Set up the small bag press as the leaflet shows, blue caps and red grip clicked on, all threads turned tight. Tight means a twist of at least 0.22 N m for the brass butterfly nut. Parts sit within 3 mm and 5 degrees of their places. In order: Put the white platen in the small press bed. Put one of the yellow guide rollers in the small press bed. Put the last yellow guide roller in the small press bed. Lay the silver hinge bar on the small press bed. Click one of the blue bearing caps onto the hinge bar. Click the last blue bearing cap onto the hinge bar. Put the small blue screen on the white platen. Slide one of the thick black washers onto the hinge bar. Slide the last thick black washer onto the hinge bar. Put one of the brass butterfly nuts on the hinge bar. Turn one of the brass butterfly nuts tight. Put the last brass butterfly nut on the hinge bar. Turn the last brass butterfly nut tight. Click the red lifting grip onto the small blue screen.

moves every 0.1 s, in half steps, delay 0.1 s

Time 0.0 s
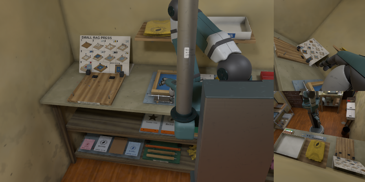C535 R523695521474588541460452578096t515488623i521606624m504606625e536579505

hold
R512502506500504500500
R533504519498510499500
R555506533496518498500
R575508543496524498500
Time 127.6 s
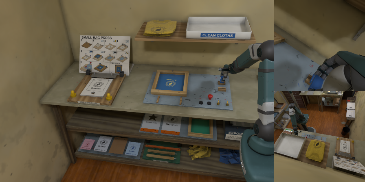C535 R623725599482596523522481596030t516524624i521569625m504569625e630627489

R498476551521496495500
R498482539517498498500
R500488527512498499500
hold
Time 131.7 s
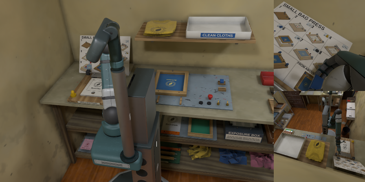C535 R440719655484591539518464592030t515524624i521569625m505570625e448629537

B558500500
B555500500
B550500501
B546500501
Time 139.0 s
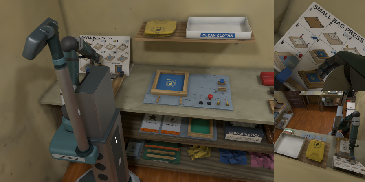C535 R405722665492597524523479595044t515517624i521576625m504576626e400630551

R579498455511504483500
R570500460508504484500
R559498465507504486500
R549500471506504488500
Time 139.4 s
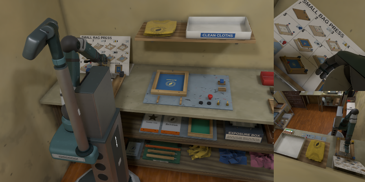C535 R421721656504595532522468592044t515517624i521576625m504576626e403627544

R535500480505502491500
R518500491
hold
hold
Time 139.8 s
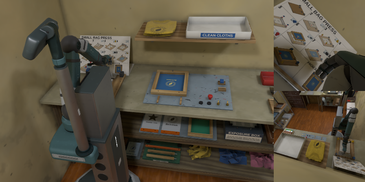C535 R429721652511593535521464591044t515517624i521576625m504576626e404626541

hold
B499500500
B495500500
B489500500
B483500500
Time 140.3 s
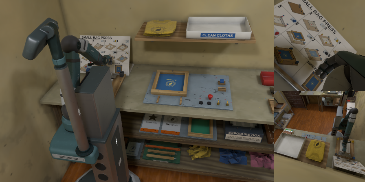C535 R429721652511593535521464591044t515517624i521576625m504576626e405626541

B477500501
B471500501
B465500501
B460500500
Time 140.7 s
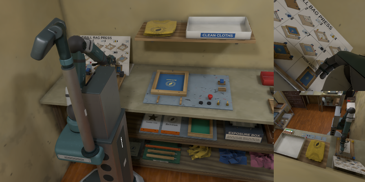C535 R438721650511593535521464591044t515517624i521576625m504576626e414626539

B455500500
B450500500
B445500501
B441500501
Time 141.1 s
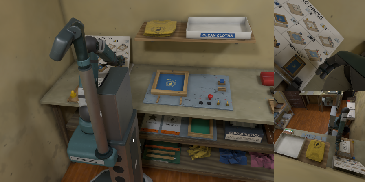C535 R456721646511593535521464591044t515517624i521576625m504576626e432626535

B438500501
B434500501
B431500501
B429500501
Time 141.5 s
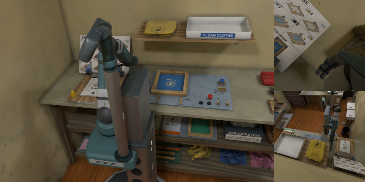C535 R481721640510593535521464591044t515517624i521576625m504576626e457626529

B427500501
B425500501
B424500501
B424500501
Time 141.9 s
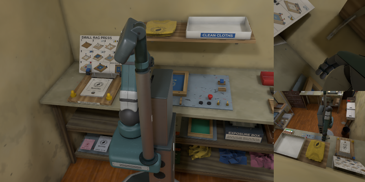C535 R510721634510593535520464591044t515517624i521576625m504576626e487626522

B424500501
B423500501
B424500501
B426500501
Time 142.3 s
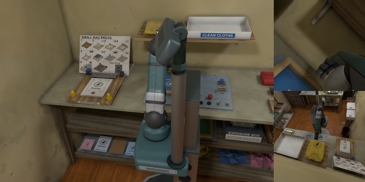C535 R542721627510593535520464591044t515517624i521576625m504576626e518626515

B428500501
B430500501
B433500501
B436500501
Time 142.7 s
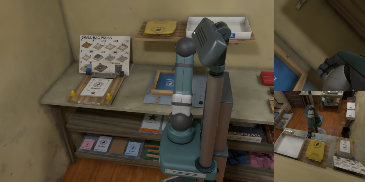C535 R571721620510593535520464591044t515517624i521576625m504576626e548626509

B439500501
B443500501
B447500501
B452500501
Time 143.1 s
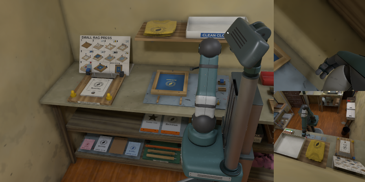C535 R596721615510593535520464591044t515517624i521576625m504576626e573626503

B457500501
B462500500
B468500500
B474500500
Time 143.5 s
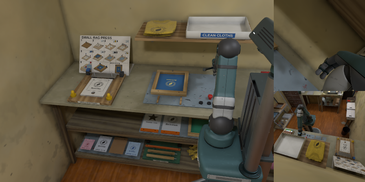C535 R614721611510593535520464591044t515517624i521576625m504576626e591626499

B480500500
B485500500
B491500500
hold
